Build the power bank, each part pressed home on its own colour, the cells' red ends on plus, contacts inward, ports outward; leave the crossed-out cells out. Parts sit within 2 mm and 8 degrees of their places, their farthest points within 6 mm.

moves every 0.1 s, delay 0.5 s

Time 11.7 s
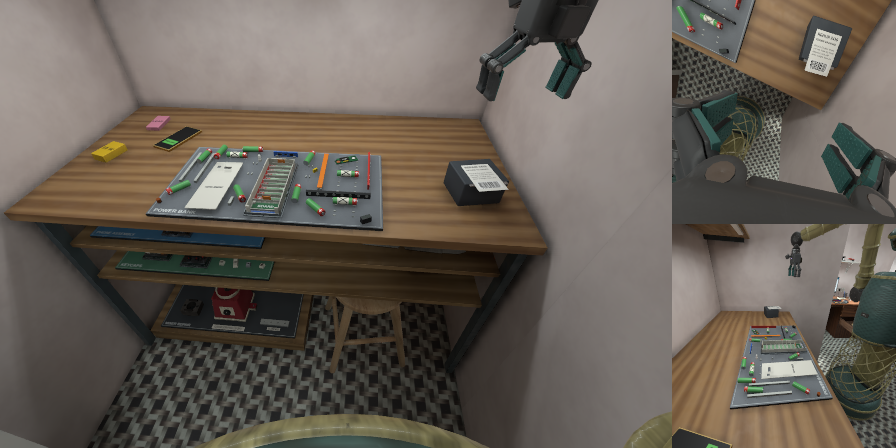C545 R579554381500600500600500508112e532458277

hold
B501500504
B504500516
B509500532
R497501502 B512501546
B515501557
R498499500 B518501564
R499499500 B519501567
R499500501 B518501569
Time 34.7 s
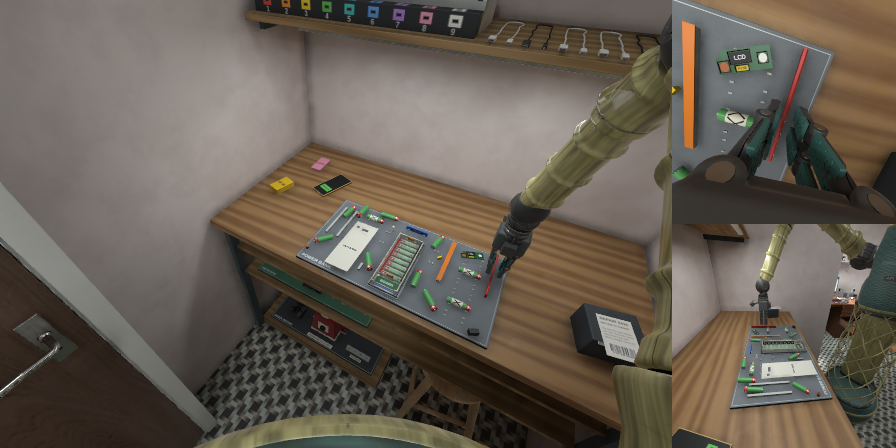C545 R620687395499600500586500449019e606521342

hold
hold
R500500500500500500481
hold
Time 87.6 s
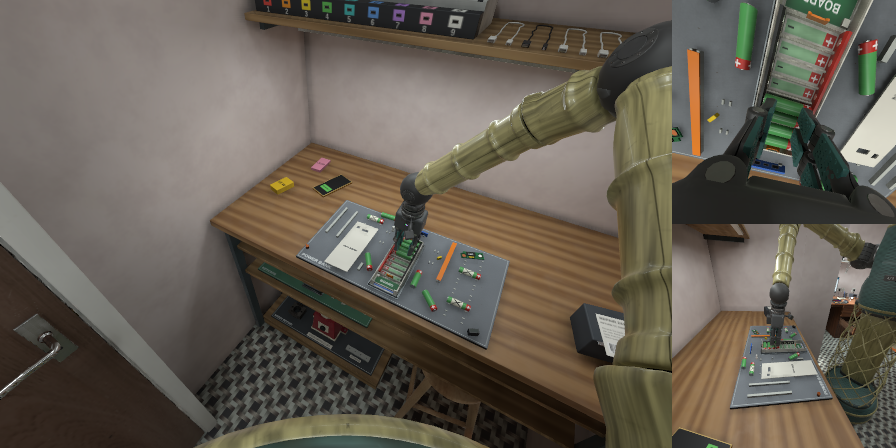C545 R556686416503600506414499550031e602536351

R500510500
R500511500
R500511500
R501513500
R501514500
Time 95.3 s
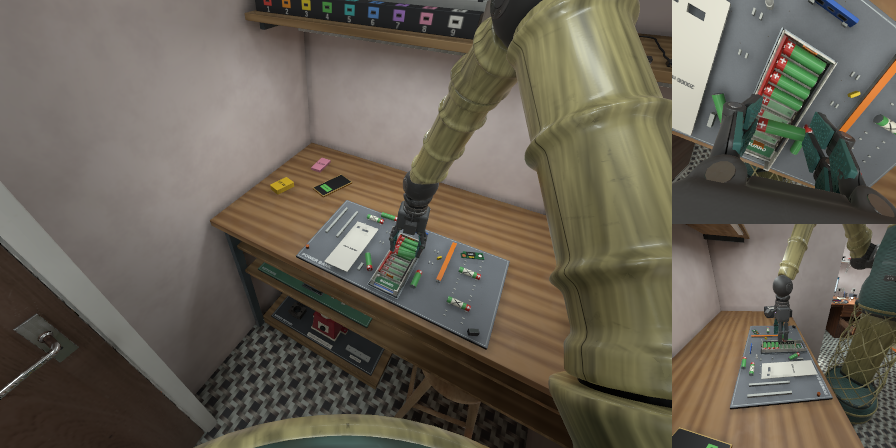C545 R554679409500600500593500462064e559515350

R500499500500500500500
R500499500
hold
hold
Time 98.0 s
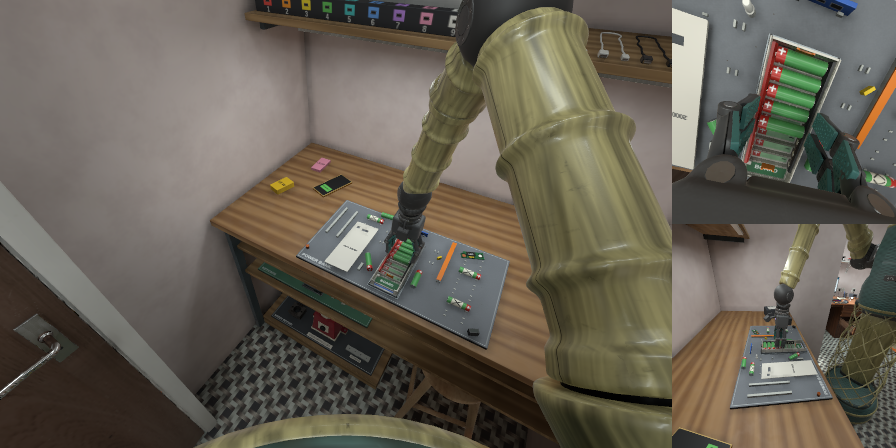C545 R553686411502600505586501449070e551521353

hold
hold
R500500500
R499502500
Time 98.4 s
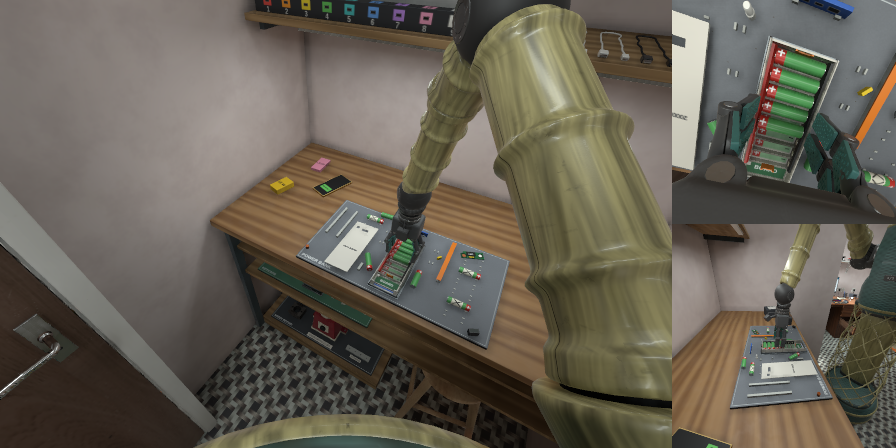C545 R553686411503600505586500449066e550521352

R499505500
R500506500
R500507500
R500509500
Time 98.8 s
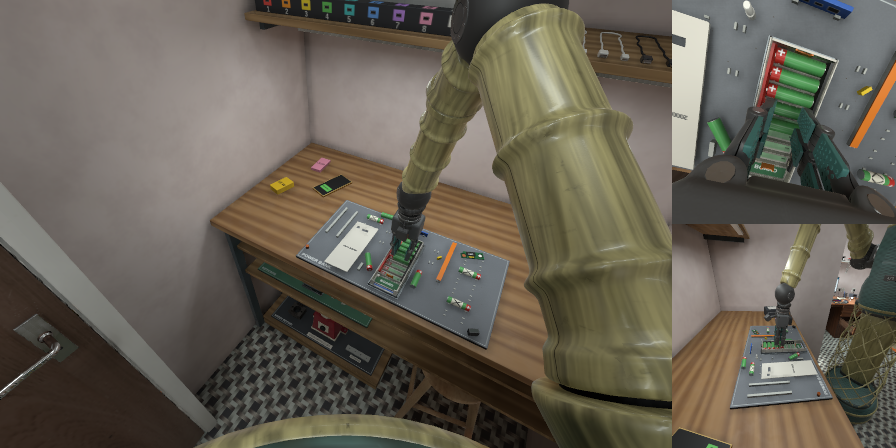C545 R553686411503600505586500449031e550521352

R501510501
R501511501
R501512500
R501514500
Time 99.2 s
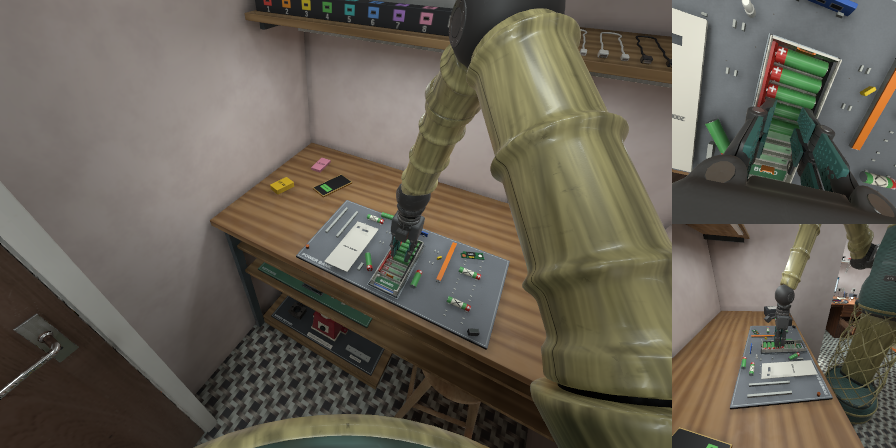C545 R553688411503600505586500449031e550522353

hold
hold
hold
R501507500
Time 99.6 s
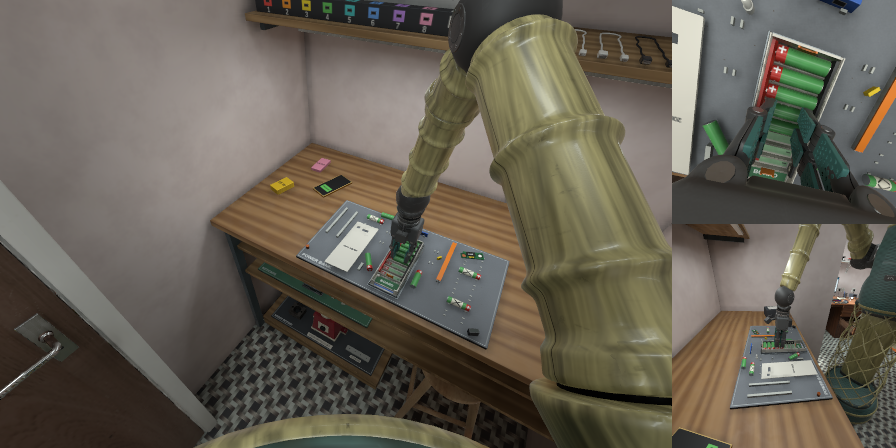C545 R553689411503600505586500449031e550524354

R501499500
R502486498501504499500
R503474496501510500500
R504475490500518500500e496479489
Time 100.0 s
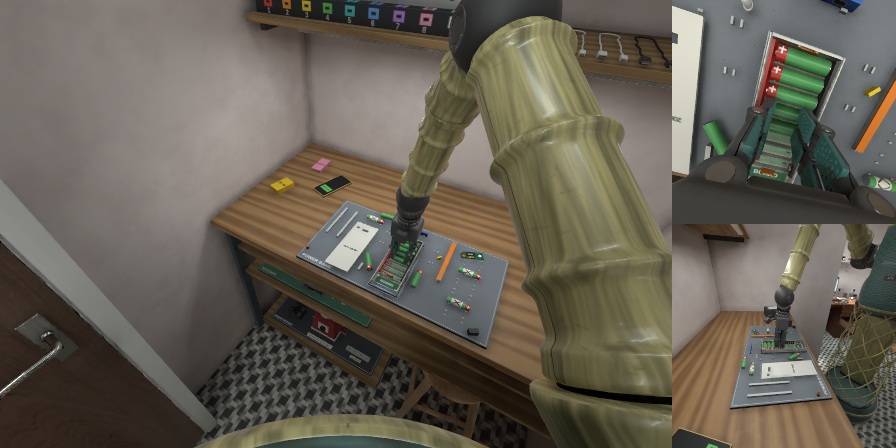C544 R553689412503600505586500449031e551524355

R507486486499526500500e492487493
R508497486499529501500e489494496
R508501487499529501540e490498498
R508501485499529501540
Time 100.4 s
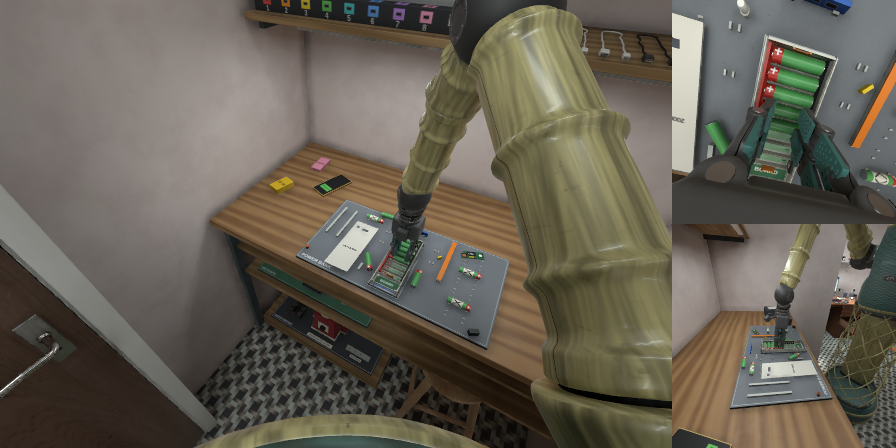C545 R553685410503600505584500445031e549521352

R508501485499530501540
R507502485499530501533
R507503485500529501500
R508503486500529501500
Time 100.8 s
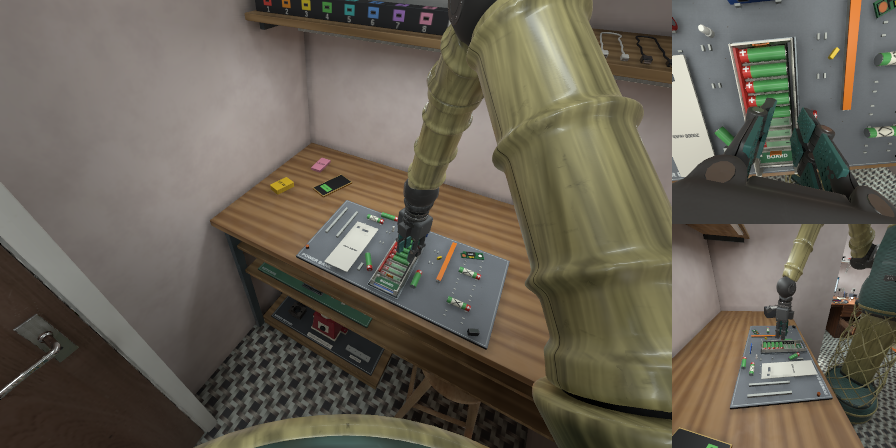C545 R556680405503600503557500418031e547515349

R509503485500530502500
R508505485500529502500
R507507486500527501500
R505511490500522501500
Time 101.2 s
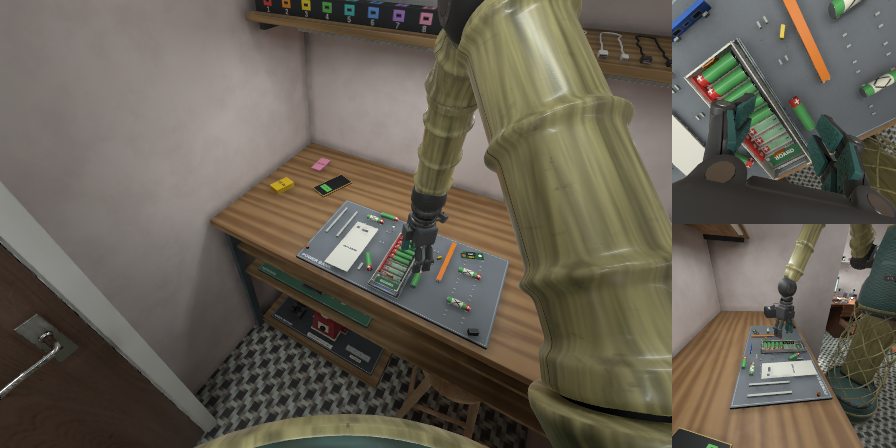C545 R560681398503600500514500401078e543514348

R503513494500514500500
R502511496500507500500
R501507498
hold
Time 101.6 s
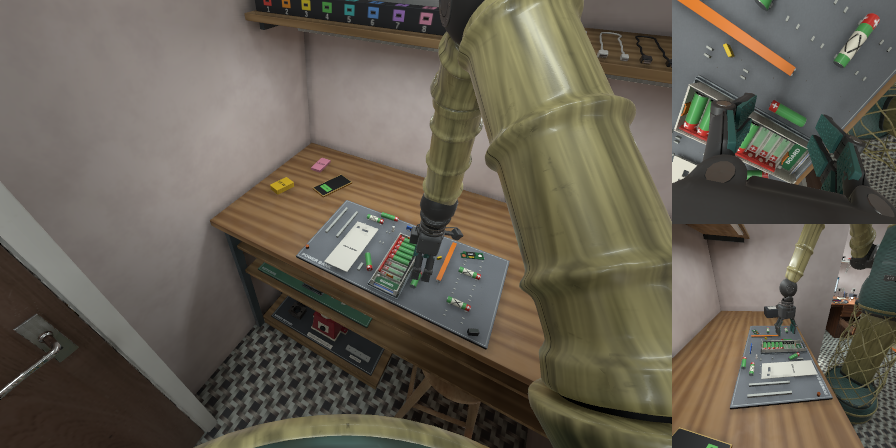C545 R564683392500600500469500405078e544514348

hold
hold
hold
hold
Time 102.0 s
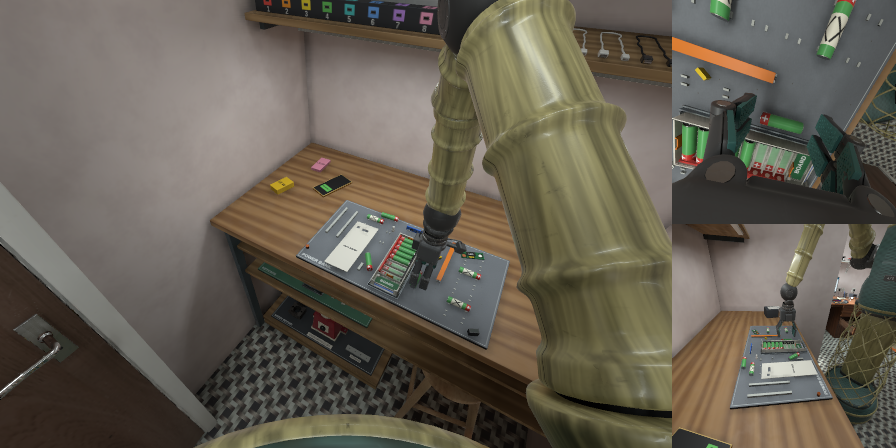C545 R565688389500600500451499413078e544517350

R499503500
R499507500
R500508500
R500508500
R500506500
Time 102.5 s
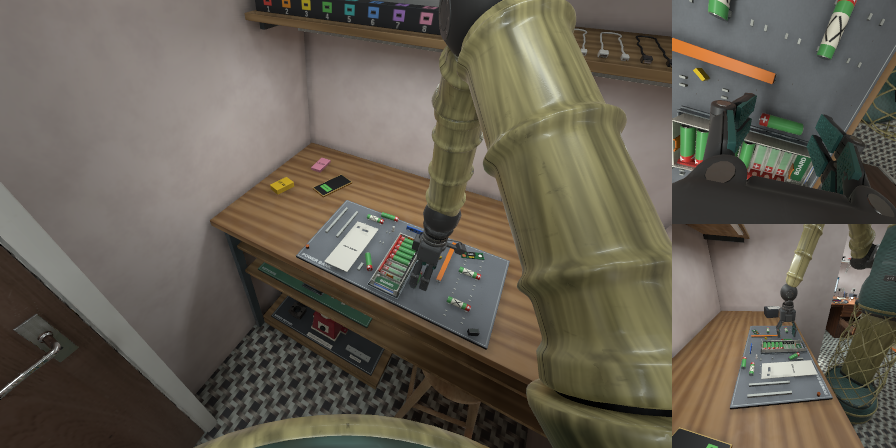C545 R565688389500600500452500412078e545518350

hold
R499500500
R499500499500500500475
hold
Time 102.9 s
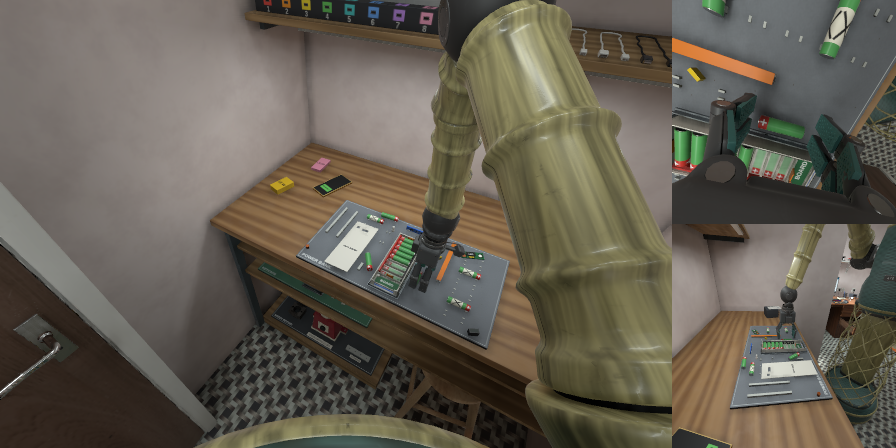C545 R565691389500600500452500412078e545520351

R500500500
hold
hold
hold
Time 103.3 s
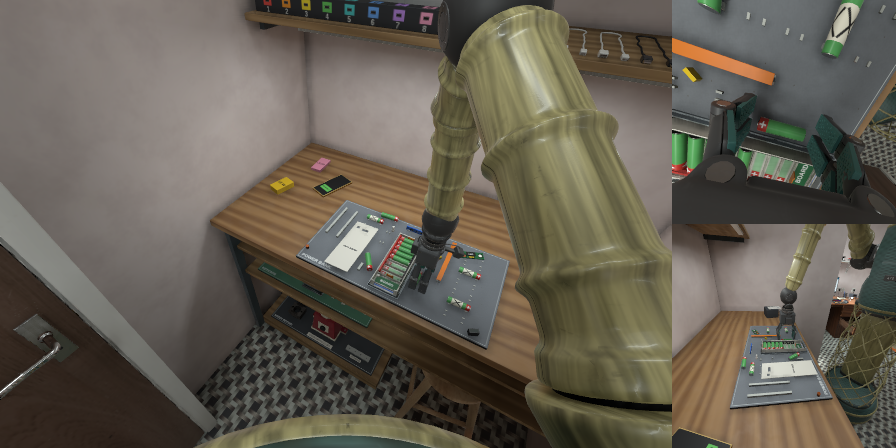C545 R565692389500600500452500412078e546521352

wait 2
R500494500
R500487500
R499478501500498500500
R498472502500494500500
R495474505500486500500
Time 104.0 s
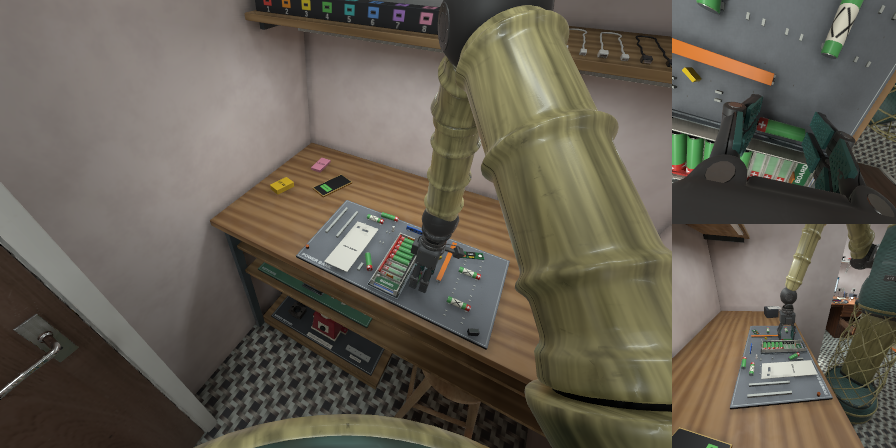C545 R565692389499600500452499412064e546521352

R492482508499478500500
R491490511499474500500
R491495511500473500500
R491498511501473500500
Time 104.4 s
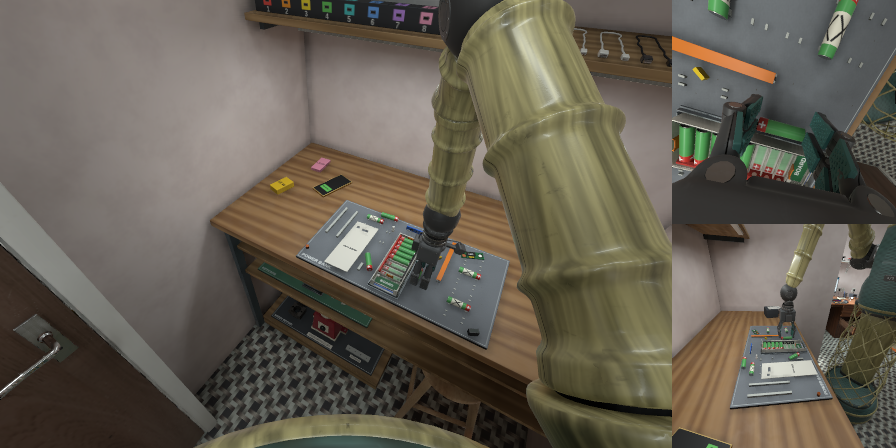C545 R565687389499600500453500412064e545517350

R491499510501473500500
R491500510500473500500
R490500511500472500500
R491500511500473500500
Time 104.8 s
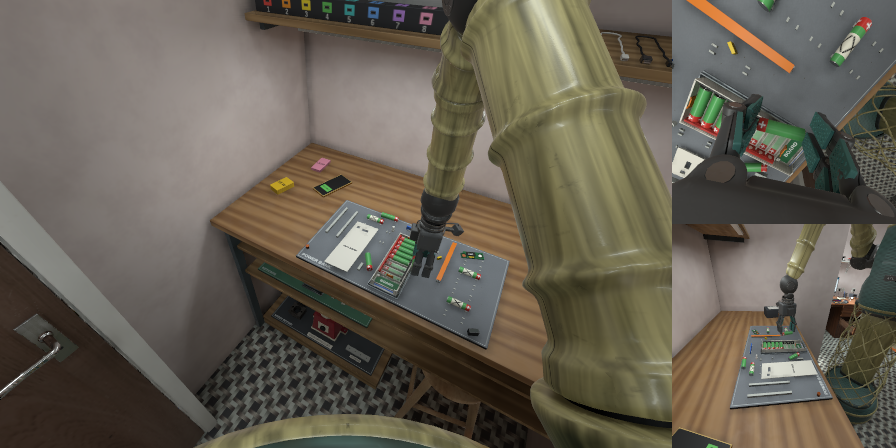C545 R562678393500600499481499402064e543511346

R491500510500473500500
R491500510500473501500
R491501510500474501500
R491505510501473500500
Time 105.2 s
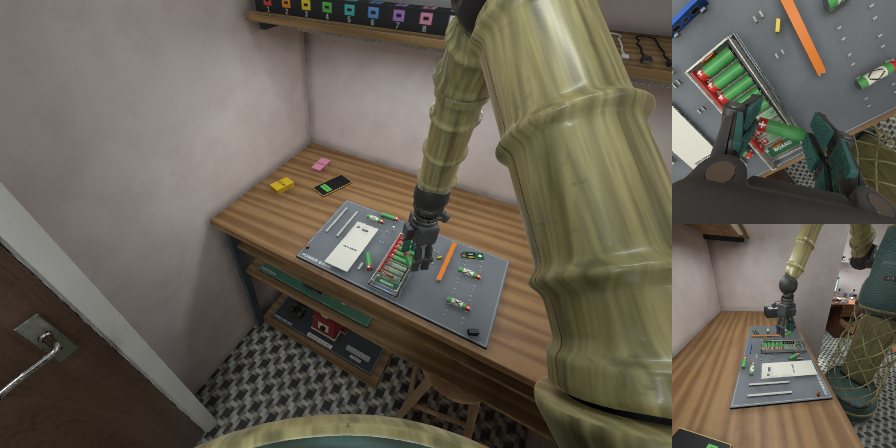C545 R558678398500600500523500403064e546511347

R492509509501475500500
R493512507500483500500
R497513504500492500500
R499510500
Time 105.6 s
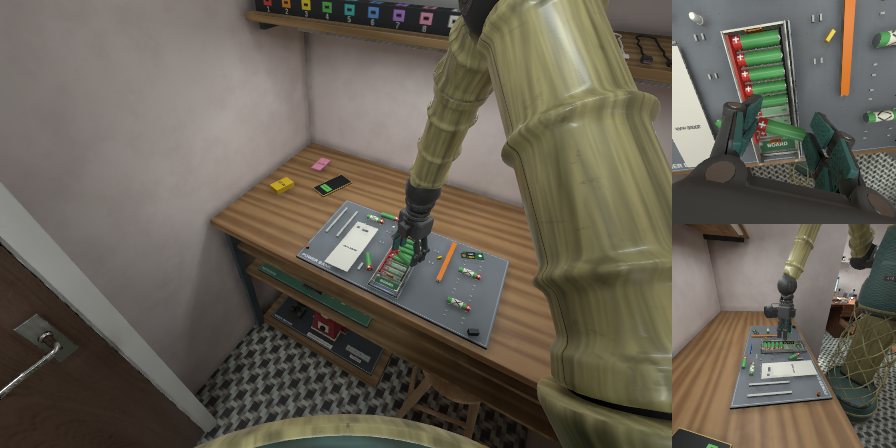C545 R554678402500600499561500421064e550513348

R499504500
R499501500500500500500
hold
hold
